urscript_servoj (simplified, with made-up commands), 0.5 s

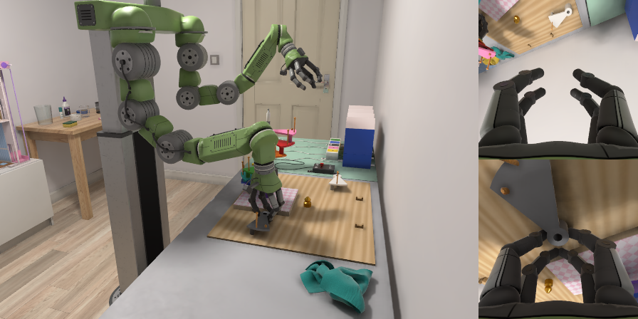R joints 7 -4 47 65 57 -133 -111, 524 -218 813, 6 13 -99, -91 41 0, 23, tips 18 -19 146, 18 20 145, -18 5 145, -18 -4 146. L joints 14 -8 92 61 82 -135 -64, 579 196 1171, 61 -35 -71, 50 87 0, 44, tips 19 30 146, 18 -30 147, -18 -30 146, -18 30 146. Torso joints 683. Base. Camera 762 -1156 1310, -32 89 -31, 94 33 -1
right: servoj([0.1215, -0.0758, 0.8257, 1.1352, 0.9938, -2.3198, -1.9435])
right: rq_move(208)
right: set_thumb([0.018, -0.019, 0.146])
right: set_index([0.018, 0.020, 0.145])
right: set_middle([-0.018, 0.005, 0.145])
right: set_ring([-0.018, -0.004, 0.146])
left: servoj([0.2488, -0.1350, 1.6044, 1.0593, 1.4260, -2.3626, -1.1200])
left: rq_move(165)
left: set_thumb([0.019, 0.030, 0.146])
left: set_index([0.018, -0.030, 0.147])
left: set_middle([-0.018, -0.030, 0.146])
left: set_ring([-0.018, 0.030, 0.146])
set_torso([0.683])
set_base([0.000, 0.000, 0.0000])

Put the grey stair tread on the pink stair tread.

right: servoj([0.1311, -0.0817, 0.9140, 1.1106, 1.1144, -2.4740, -2.0072])
right: rq_move(238)
right: set_thumb([0.018, 0.004, 0.136])
right: set_index([0.018, -0.013, 0.130])
right: set_middle([-0.018, -0.024, 0.126])
right: set_ring([-0.018, 0.026, 0.125])
left: rq_move(167)
left: set_thumb([0.018, 0.030, 0.146])
left: set_ring([-0.018, 0.029, 0.146])
set_base([0.000, 0.000, 0.0002])
